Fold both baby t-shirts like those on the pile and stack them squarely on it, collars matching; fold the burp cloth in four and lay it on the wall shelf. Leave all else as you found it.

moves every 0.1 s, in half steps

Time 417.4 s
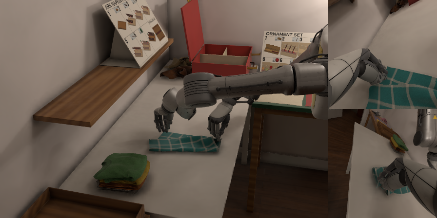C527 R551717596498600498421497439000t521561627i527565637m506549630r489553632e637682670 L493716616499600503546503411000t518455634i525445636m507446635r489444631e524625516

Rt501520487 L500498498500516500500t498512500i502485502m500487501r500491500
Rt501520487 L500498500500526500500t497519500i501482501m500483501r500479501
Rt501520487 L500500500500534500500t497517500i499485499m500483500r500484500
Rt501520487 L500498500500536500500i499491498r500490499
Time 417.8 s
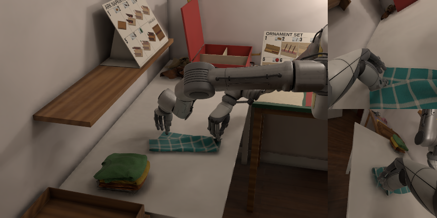C527 R551717596498600498421497439000t521561627i527565637m506549630r489553631e637682670 L492717616499600503527503404031t515474634i525427636m507427636r489425632e524619520

Rt501520487 L500498500500536500500i499495499r500496499e528420603
Rt501520487 L496494499500536502500t500500501i500498500m500498500r500498500
Rt501520487 L498492500500538502500e531476581
Rt501520487 L502496500500538500500e516518543
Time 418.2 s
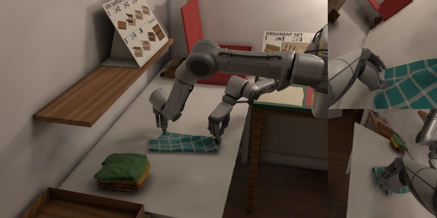C527 R552716596498600498421497439000t521561627i527565637m506549630r489553631e637682670 L492716617499600504501504400036t514475634i525423636m507424636r489423631e529607538

Rt501520487e494500499 L504502499500538498500e506544515
Rt501520487 L505508497498538498500e507558507
Rt501520487 L504508499498536498500e507568507
Rt501520487 L504510499500530498500e509568507
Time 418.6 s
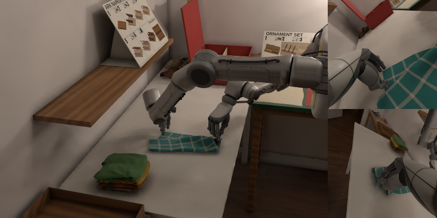C527 R551717596498600498421497439000t521561627i527565637m506549630r489553631e637682670 L492717618501600503475503403035t514475635i525423636m507424636r489423631e530616540

Rt501520487 L504510499500522500500e509560507
Rt501520487 L503504496500514500500
Rt501520487
Rt501520487
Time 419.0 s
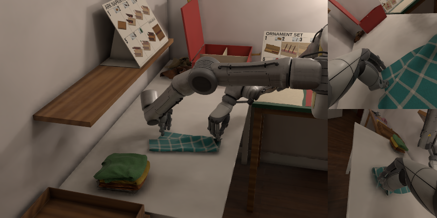C527 R551717596498600498421497439000t521561627i527565637m506549630r489553632e637682670 L492719618501600503466503406035t514475635i525423636m507424636r489423631e531622540

Rt501520487
Rt501520487
Rt501520487
Rt501520487
Rt501520487 L502500498
Rt501520487
Rt501520487
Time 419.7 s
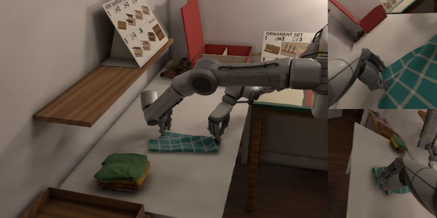C527 R551717596498600498421497439000t521561627i527565637m506549630r489553631e637682670 L492719618501600503467503406035t514475635i525423636m507424636r489423631e531623540

Rt501520487
Rt501520487
Rt501520487 L504498499
Rt501520487 L504502499
Rt501520487 L504506499
Rt501520487 L505510497e505528497
